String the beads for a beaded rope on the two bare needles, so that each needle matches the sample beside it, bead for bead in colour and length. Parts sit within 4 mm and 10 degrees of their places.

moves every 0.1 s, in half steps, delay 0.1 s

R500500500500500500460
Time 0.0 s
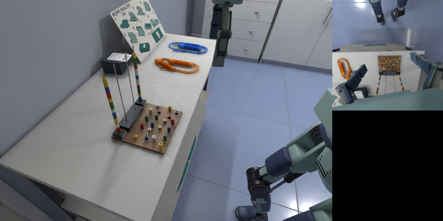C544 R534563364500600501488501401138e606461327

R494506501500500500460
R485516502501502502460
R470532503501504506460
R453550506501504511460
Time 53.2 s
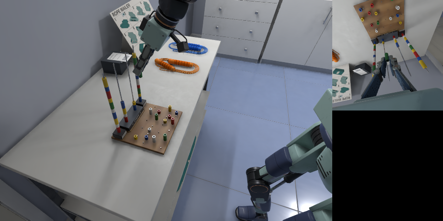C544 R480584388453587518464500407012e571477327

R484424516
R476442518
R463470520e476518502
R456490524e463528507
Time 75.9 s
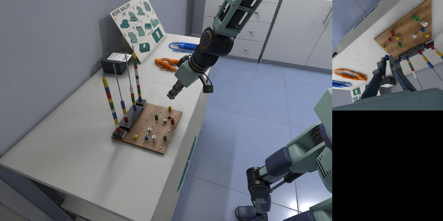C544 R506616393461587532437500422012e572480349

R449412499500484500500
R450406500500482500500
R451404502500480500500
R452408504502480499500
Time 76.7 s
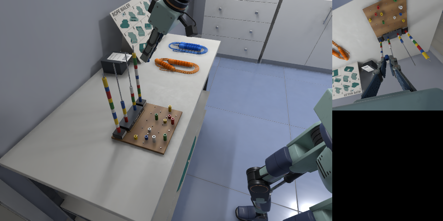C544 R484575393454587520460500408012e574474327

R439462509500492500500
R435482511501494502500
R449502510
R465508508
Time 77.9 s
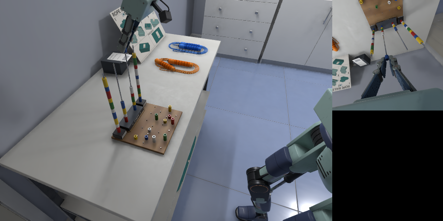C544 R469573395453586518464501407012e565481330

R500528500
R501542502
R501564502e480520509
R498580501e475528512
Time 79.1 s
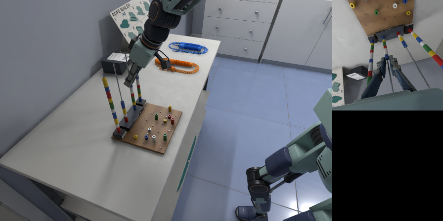C544 R468607395453586518464500407017e556493339

hold
hold
hold
R513500495
R526502490
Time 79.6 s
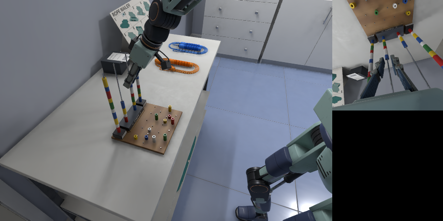C544 R469607395453586518465500406023e556492339

R541506479
R553514468
R552530450
R546544435
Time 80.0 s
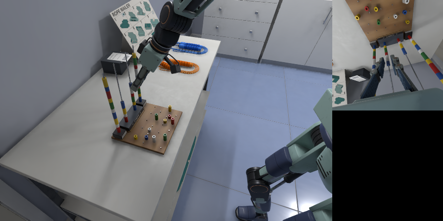C544 R478610389453586518464500407023e563486342

R536554425
R531558421499500498500
R529558420
R526556419
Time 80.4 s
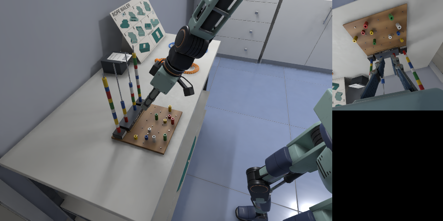C544 R486622373453586518464500407023e565488353

R522548428
R520540441e485528522
R514528460e487522514
R509518475e492514507
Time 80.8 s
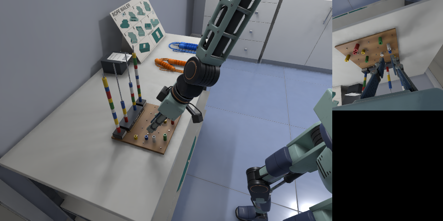C544 R491631359453586518464500407023e563493358

R502508487
hold
hold
hold
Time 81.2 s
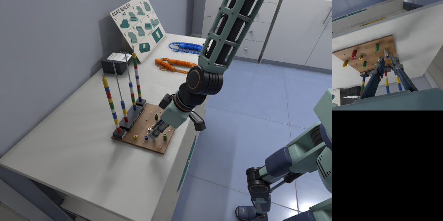C544 R492633356453587518464500407023e562495358

R498510501
R497520502
R493530504
R491532505
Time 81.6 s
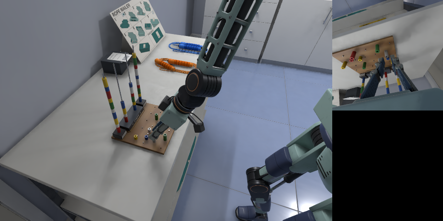C544 R491637356453587518464500407023e560498360

R493526504
R497516502
hold
hold
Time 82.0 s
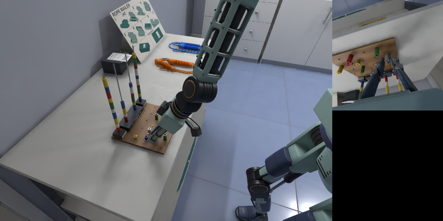C544 R490641357453587518465500406023e558502362

R500500500
R500500500500500500486
hold
hold
hold
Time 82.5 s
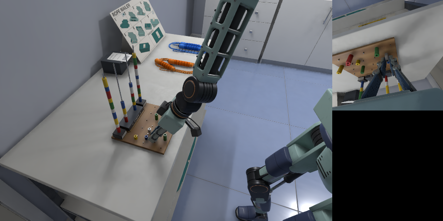C544 R490641357453587518465500406012e558502362

hold
hold
R500486500
R500468500
R499444503
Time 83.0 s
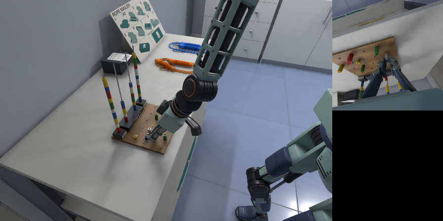C544 R490639357453587518465500406012e558501361

R498422508e534432458
R496408521e541424443
R491408528e535430423
R488428527e521450419
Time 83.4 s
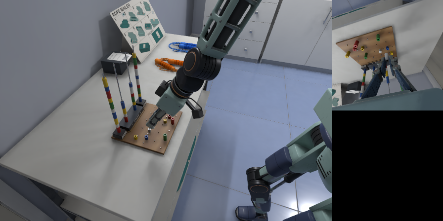C544 R489619361453587517465500406012e568483348

R489454522502500499500
R490464519e491488397
R490460519e490494396
R489452522e497496421
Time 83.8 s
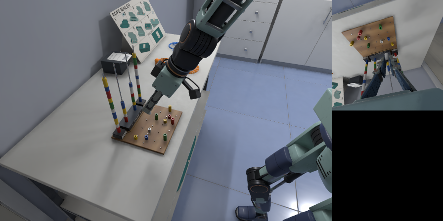C544 R486609365453587517465499406012e567479328

R487436535e506494442
R483414548e512490452
R483406548e514490467
R482404549e514490483
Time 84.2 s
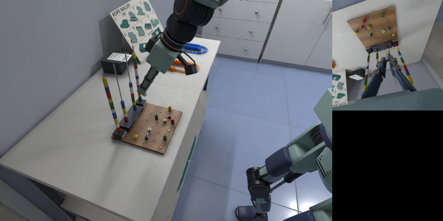C544 R484594372453587517465500406012e569478319

R482408549e510494494
R480412550e506496503
R476426548e494504510
R468442550
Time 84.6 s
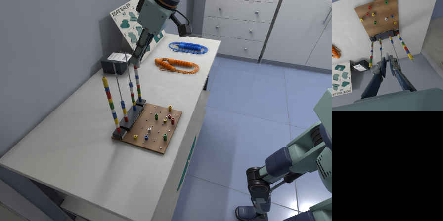C544 R479574383454587518465500406012e571476317

R459470550
R457490549
R464504534
R477508520
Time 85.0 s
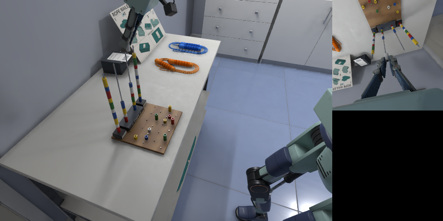C544 R470568394454587518464500407012e563483323

R490504508
hold
hold
R500500500
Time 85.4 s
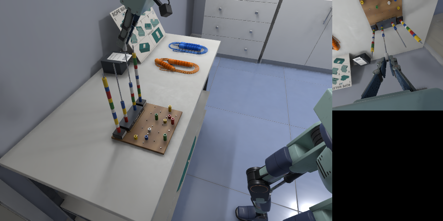C544 R469569395454587518464501407012e562484324

R500502500
R500508500
R500514500
R500518500
R500524500
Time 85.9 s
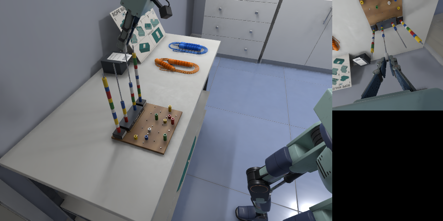C544 R469571395454587518464500407012e562484324

R500542500
R500562500
R500582500e478524510
R500590500e476528514
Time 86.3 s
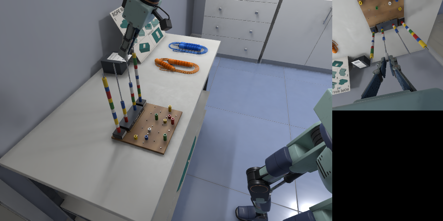C544 R469582395454587518465501407012e558488326

R500582500e478526517
R502568499e482522517
R500542500e488514511
R502526499500500500511e492510507
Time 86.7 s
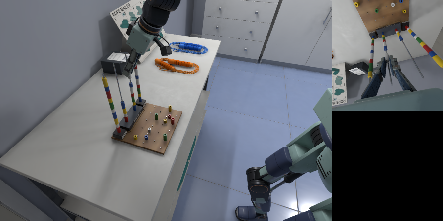C544 R469597395454587518465501406012e555492329

R500512500
R500504500
hold
hold
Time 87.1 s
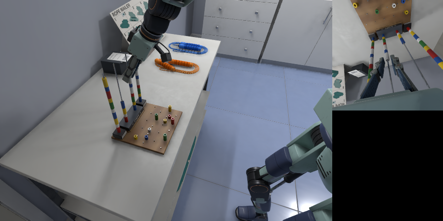C544 R469601395454587518465501406023e554493330

hold
R511500496
R524502489
R539506483500502500500
R549514477500504500500
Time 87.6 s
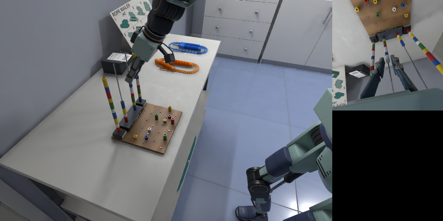C544 R472601393453587518464501407023e555491330

R544530464500510500500
R536548454500518500500
R527566446499524498500
R522574444499530498500e477524463
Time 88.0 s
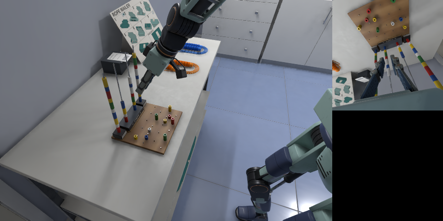C544 R482611383456586524453500412023e559487327

R518578442500532500500e470532459
R514574444500530500500e473534467
R517566452499524498500e478526498
R512554459500516500500e485520518
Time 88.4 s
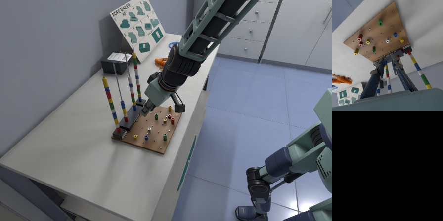C544 R485626372461586532436500423023e554493321

R508534473500510500500e490514515
R504524479
R501508493500502500500
hold
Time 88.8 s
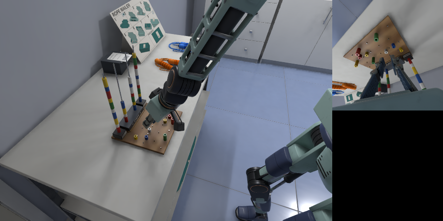C544 R487633367464586535431500428023e551496324

hold
hold
hold
R500500500
R498508501
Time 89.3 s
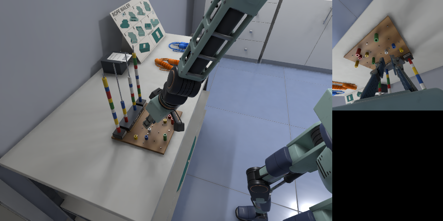C544 R486633367464586535431500428023e551496324

R497518504
R495530507
R490540508
R490538508
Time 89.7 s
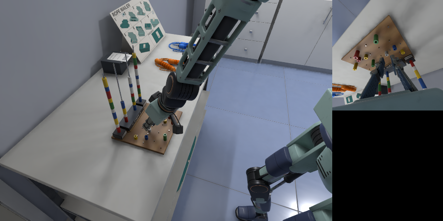C544 R486638368464586535431500428023e549499326

R494526506
R498514501
R498504501
hold
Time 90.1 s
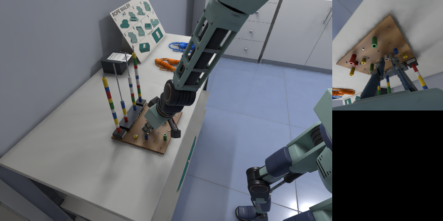C544 R484643369464586535431500428023e547504330

hold
R500500500500500500486
hold
hold
hold
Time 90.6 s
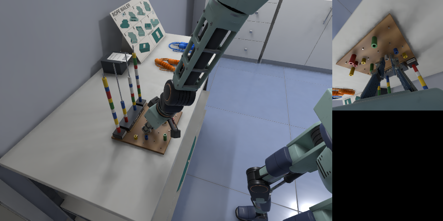C544 R484643369464586535431500428013e547504330

hold
hold
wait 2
R500488500
R500472500
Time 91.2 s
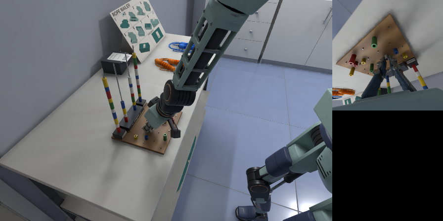C544 R484643369464586535431500428012e547504330

R500448500e520466466
R497428499500498500500e532450480
R492412502500492500500e548436524
R488404507500488500500e561432564
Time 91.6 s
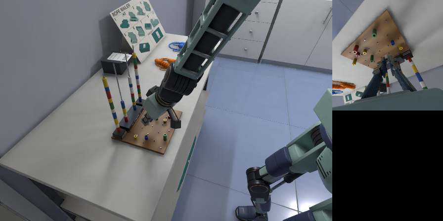C544 R484630369463586534432500427012e551497326

R486402508500486500500e567440579
R482402508500482500500e569450574
R480402509500480500500e566458564
R480402509500478500500e562466557
